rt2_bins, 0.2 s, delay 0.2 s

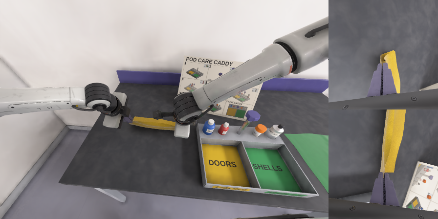R 466 -110 84, 41 -10 -91, 88 -23 42, 2. L 525 127 83, 40 -10 -91, 88 -23 41, 2. Base. Head -5 46. Camera 150 -7 533, 69 -6 -72, -9 -100 0

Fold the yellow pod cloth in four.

0 101 135 111 129 131 128 255 101 135 111 128 132 128 255 128 128 128 128 128
